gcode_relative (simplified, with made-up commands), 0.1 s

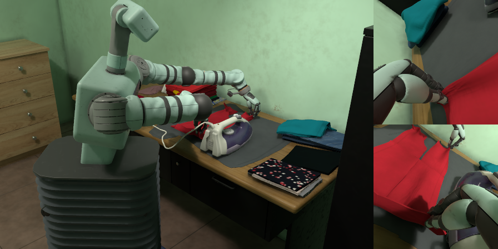R 352 285 53, -16 14 -98, 86 50 -7, 0, tips 12 36 105, 19 44 106, 4 40 105. L 631 533 27, 5 8 -99, -86 51 0, 0, tips 13 -34 106, 18 -45 106, 4 -45 108. Camera 331 -1213 788, -2 91 -42, 100 2 -1

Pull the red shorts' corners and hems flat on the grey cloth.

T2 G91 G1 X0.4 Y-0.4 Z0.3 A-0.5 B-1.3 C0.0 S0.0
